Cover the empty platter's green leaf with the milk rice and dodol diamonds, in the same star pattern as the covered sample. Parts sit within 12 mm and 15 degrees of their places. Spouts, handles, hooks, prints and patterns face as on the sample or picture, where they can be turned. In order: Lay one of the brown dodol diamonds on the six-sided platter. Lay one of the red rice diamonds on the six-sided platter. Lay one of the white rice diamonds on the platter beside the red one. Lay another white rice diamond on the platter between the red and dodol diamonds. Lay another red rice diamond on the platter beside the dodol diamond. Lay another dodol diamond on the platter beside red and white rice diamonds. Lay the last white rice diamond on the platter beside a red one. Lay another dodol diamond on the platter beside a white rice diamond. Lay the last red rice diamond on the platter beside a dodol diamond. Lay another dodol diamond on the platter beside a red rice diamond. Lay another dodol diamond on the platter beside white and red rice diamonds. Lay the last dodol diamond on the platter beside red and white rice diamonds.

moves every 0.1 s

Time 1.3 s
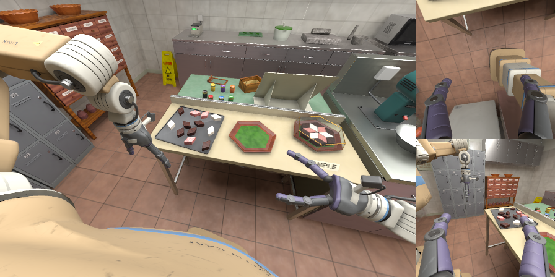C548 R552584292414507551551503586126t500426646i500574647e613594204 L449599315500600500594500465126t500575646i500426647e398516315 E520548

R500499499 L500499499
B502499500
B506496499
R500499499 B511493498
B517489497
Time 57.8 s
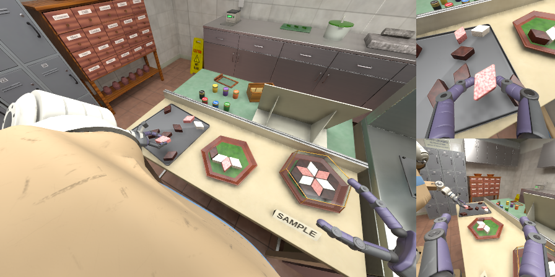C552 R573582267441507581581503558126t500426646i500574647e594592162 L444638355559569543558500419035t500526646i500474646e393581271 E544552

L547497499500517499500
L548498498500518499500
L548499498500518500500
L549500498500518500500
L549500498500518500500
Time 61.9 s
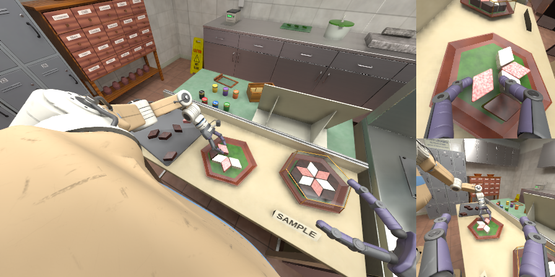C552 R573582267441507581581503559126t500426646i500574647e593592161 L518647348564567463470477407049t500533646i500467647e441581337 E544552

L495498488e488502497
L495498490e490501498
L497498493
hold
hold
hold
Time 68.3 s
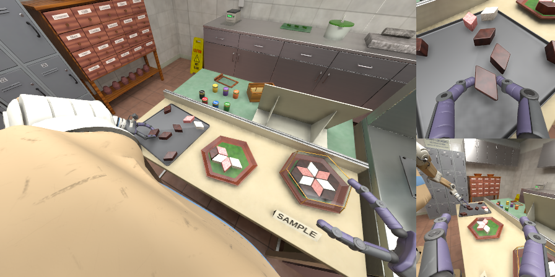C552 R573582267441507581581503559126t500426646i500574647e594592162 L421649376569569524533500406035t500526646i500474647e395565317 E544552

L504476496
L510471493500502500500e485486484
L520475486500504499500e486490482
L531484480500506499500e492502480
L539490477501507499500e495511480
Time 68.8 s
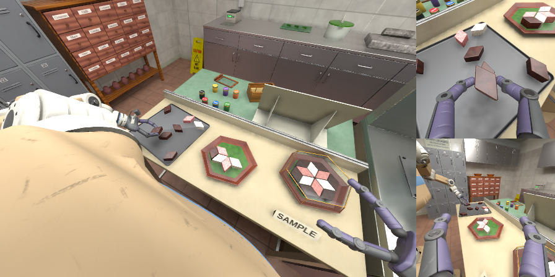C552 R573582267441507581581503559126t500426646i500574647e594592162 L432638370570569520527500404035t500526646i500474647e388561308 E544552

L542495475501508499500
L543497473500508500500
L544498472500508500500
L545499472500508499500
L545499472500508499500
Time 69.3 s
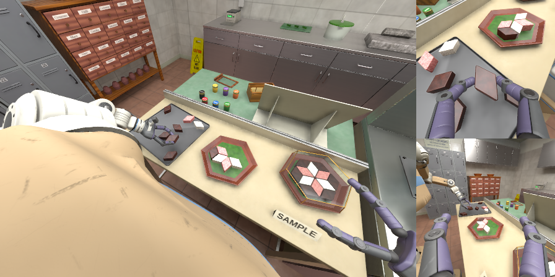C552 R573582267441507581581503558126t500426646i500574647e594592162 L456638355572569510513500401035t500526646i500474647e388567301 E544552

L545499472500508499500
L543499472500508499500
L543499472500508500500e508508508
L544499473500508500500e509506513
L543498473500508499500
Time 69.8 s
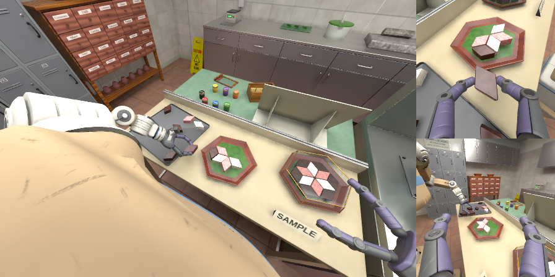C552 R573582267442507581581503558126t500426646i500574647e594592162 L480639340573569499498500400035t500526646i500474647e392573303 E544552

L543499473500508499500
L544499473499508500500
L545499472500508500500
L543499473500508500500
L543499473500508500500
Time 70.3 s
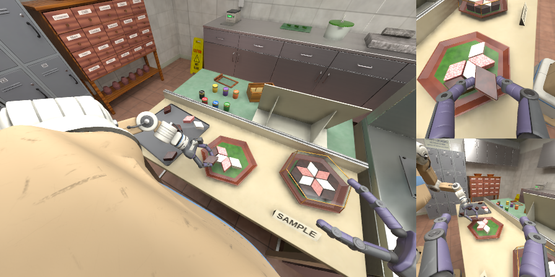C552 R573582267442507581581503558126t500426646i500574647e594592162 L505639326572569488483500401035t500526646i500474647e404584310 E544552

L543499473500508500500
L541499474500508499500
L537499477500507499500
L530499481499506500500
L522498486499504500500
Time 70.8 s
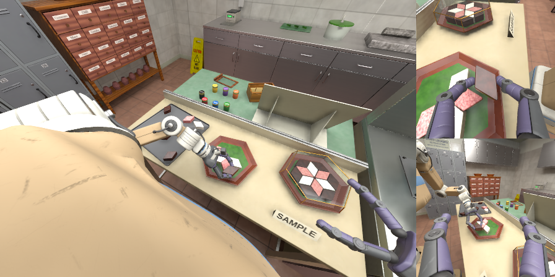C552 R573582267442507581581503558126t500426646i500574647e593592162 L524640313570568479471500404035t500526646i500474647e422595314 E544552

L514498490500503500500
L506498494
hold
hold
hold
L500499500
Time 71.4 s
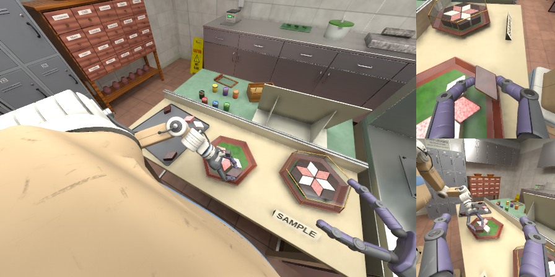C552 R573582267441507581581503559126t500426646i500574647e593592162 L527640311569568477469500405035t500526646i500474647e426596315 E544552

L500502500
L499507500
L498512500
L499516500
L499516500
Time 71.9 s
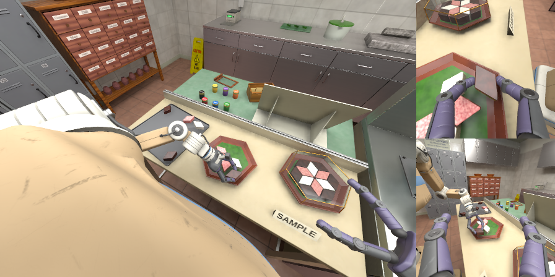C552 R573582267441507581581503558126t500426646i500574647e593592162 L527646312569568477469500405035t500526646i500474647e426597313 E544552

L499513499
L499507499t500497499i500504499
Lt500501500i500501500
Lt500502500i500498500
L499499499t500504500i500496500
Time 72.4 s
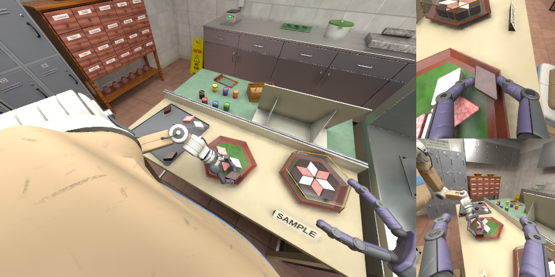C552 R573582267441507581581503559126t500426646i500574647e593592162 L527649312569568477469500405039t500528646i500472647e427598311 E544552

Lt500504500i500496500
hold
hold
Lt500501500i500499500
L499497499504500499500t500502500i500497500
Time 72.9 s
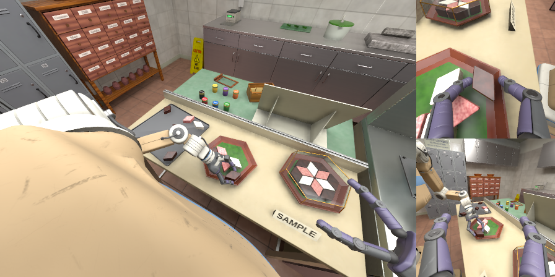C552 R573582267441507581581503559126t500426646i500574647e593592162 L527649312569568478469501405047t500532646i500468647e427598311 E544552

L499494499510500497500i500497499
L500492497513500495500i500499499
L503492496514500495500
L503494499512499496500i500501500
L502497506
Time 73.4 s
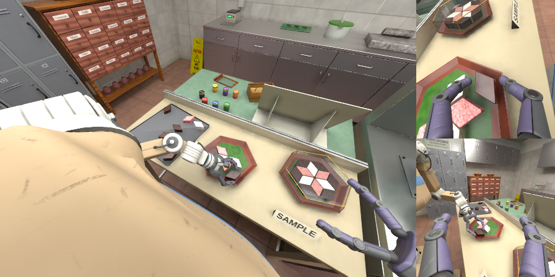C552 R573582267441507581581503559126t500426646i500574647e593592162 L528646312574567493470523407050t500533646i500467646e422599304 E544552

L501499511
L500500513
L500499512
L500500511
L500499508
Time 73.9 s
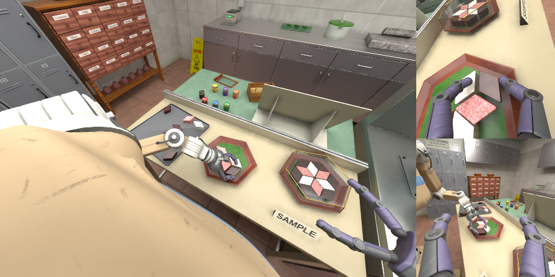C552 R573582267441507581581503558126t500426646i500574647e593592162 L529647318574566493470523407050t500533646i500467646e423599307 E544552

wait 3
L499499499
hold
L498500500
hold
hold
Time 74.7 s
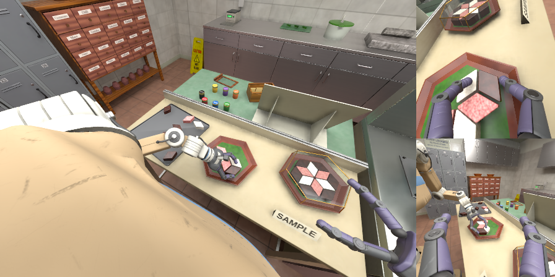C552 R573582267441507581581503559126t500426646i500574647e593592162 L528647319574566493470523407050t500533646i500467646e423598308 E544552

hold
L498491498498500501500
L497484498496499501500
L494483504495493501500
L490484510495487501500
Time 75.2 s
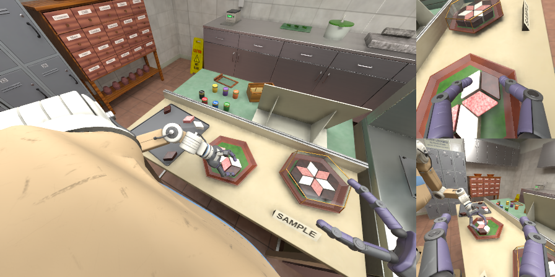C552 R573582267441507581581503559126t500426646i500574647e593592162 L527641320574567494477517404050t500533646i500467646e422597310 E544552

L488488513496484501500
L488493515497482500500
L489496517498481500500
L489498517498482500500
L489499517498482500500
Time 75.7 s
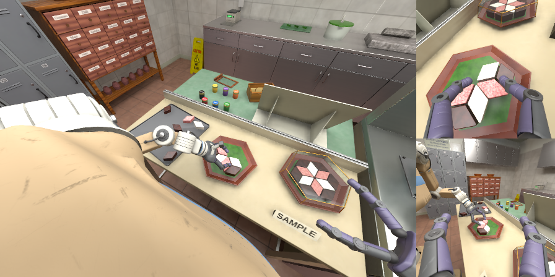C552 R573582267441507581581503559126t500426646i500574647e593592162 L521639330572568515510512401050t500533646i500467646e417597304 E544552

L489499518499482500500
L489499517500482500500
L489499517500481499500
L489499517500481499500
L488499517499482500500
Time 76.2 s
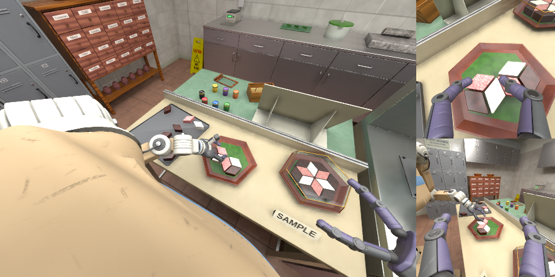C552 R573582267441507581581503559126t500426646i500574647e593592162 L515639340563568537543510410050t500533646i500467646e416600292 E544552

L489499518499482500500
L489499519500481499500
L489499518500481499500
L489499518500481500500
L489499518500481500500
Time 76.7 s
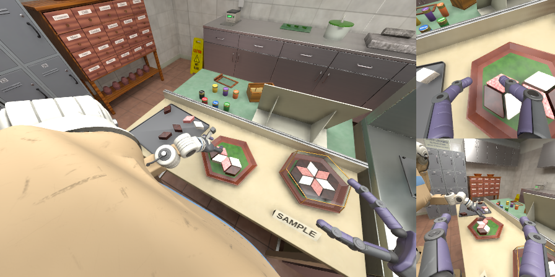C552 R573582267441507581581503558126t500426646i500574647e593592162 L509639351548568555571508430050t500533646i500467646e424605281 E544552

L489499518500482499500
L489499519500482499500
L489499519500481499500
L489500519500481499500e532507504
L489500519500481500500e533505508
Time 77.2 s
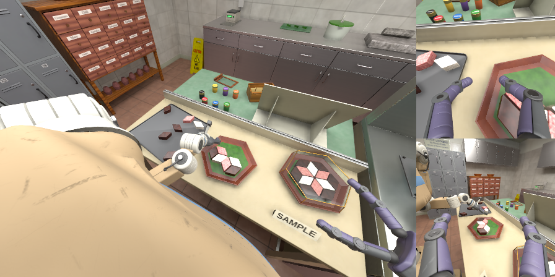C552 R573582267441507581581503558126t500426646i500574647e593592162 L503639361528568567590505457050t500533646i500467646e438609277 E544552

L489499519500482500500
L489499519500481500500
L490499519500481499500
L490499519501481499500
L489499520501482500500
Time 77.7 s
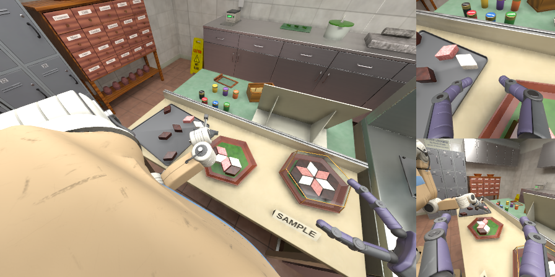C552 R573583267442507581581503558126t500426646i500574647e593592162 L496640372505568573600503491050t500533646i500467646e456609282 E544552

L489499520500482500500
L489499519500481499500e538493512
L490499518500482499500e536491512
L490499518500482499500e533489516
L490498518500482499500e529487519
